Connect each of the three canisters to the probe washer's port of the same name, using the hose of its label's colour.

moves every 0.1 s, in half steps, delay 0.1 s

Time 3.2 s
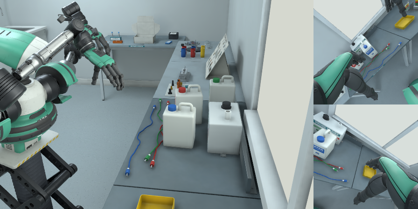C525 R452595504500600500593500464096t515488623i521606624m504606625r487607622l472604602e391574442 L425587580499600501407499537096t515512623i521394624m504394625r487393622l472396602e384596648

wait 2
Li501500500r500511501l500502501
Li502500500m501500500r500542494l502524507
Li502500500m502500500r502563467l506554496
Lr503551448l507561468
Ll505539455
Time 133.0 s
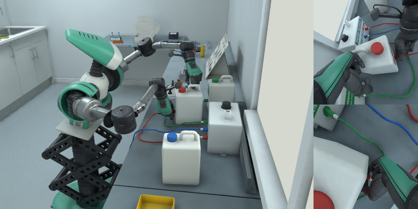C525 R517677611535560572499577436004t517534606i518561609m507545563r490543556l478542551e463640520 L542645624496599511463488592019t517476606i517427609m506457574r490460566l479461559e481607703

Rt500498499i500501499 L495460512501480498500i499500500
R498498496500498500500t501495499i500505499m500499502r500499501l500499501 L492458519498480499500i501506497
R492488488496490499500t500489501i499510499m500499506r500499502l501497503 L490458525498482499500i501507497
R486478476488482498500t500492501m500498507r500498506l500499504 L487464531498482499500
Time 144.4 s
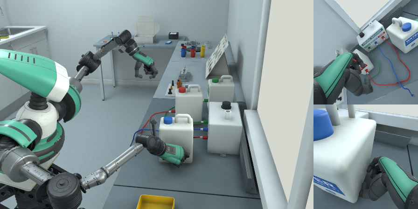C525 R515682510503584554600500494018t516524606i517571607m507544574r490540565l479539559e427654427 L484619585498600503401498515018t517476606i517430608m506457574r490460566l479461559e406612639

R494502523t502498501i499503504
R494504526
R494506529499498502500
R493506530499500502500i499502503
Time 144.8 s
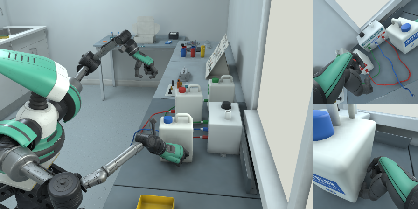C525 R515681511504584553600500494019t516524606i517572608m507544574r491540566l479540559e427654428 L484619585498600503401498515018t517476606i517430608m506457574r490460566l479461559e406612639

R492506532t502499501i499501504
R493508533499500502500t503499501i500501503
R492508535
R491510536499498502500i500500503
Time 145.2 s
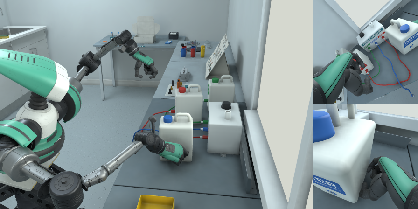C525 R514681512505585553600500491019t515524606i517572608m507544574r491540566l479540559e428654429 L484619585498600503401498515018t517476606i517430608m506457574r490460566l479461559e406612639

R489508538499498502500t504498501
R490508541499500502500t505498501i500499502
R488508542
R488508542502498501500t506498502
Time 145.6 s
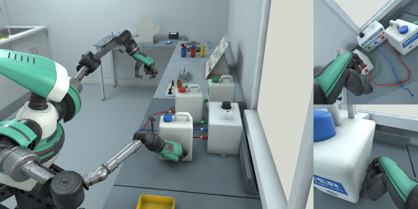C525 R514681514507585552599499488019t515524605i516572608m507544574r491540566l479540559e429653430 L484619585498600503401498515018t517476606i517430608m506457574r490460566l479461559e406612639

R489508545502498501500i500498502
R489508545500500503500
R489508545t507497502i500497501
R487508547499498502500t508497503
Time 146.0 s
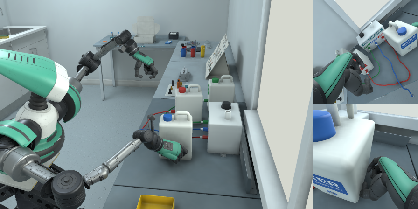C525 R514681516508585553599500486018t515525605i516572609m507544574r491540566l479540559e429654431 L484619585498600503401498515018t517476606i517430608m506457574r490460566l479461559e406612639

R487508547499498502500
R487508547499500502500i501496501
R487508547t509496503
R487508547499498502500i501495500
